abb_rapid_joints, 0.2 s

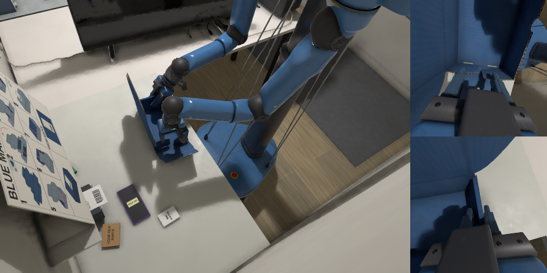R joints -18 -7 99 -14 -62 17, 496 -130 846, 54 -4 -84, 5 -100 8, 26. L joints -14 11 91 5 -101 -74, 489 91 882, 1 -9 -100, -100 -1 0, 60. Torso joints 758. Base. Camera 685 654 1877, -28 -44 -85, -92 38 11
T_ROB_R: MoveAbsJ [-17.7,-7.0,99.2,-13.5,-61.8,16.6], vmax, fine, tool0;
T_ROB_R: g_MoveTo 25.9;
T_ROB_L: MoveAbsJ [-14.4,10.8,91.4,5.0,-100.6,-74.1], vmax, fine, tool0;
T_ROB_L: g_MoveTo 59.9;
Set_torso [758.4];
Set_base [0.0,0.0,0.0];

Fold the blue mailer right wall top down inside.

T_ROB_R: MoveAbsJ [-18.2,-6.3,97.7,-15.8,-62.5,17.5], vmax, fine, tool0;
T_ROB_R: g_MoveTo 15.9;
T_ROB_L: MoveAbsJ [-14.4,10.9,90.2,4.8,-100.1,-74.2], vmax, fine, tool0;
T_ROB_L: g_MoveTo 60.1;
Set_base [-0.1,0.0,0.0];
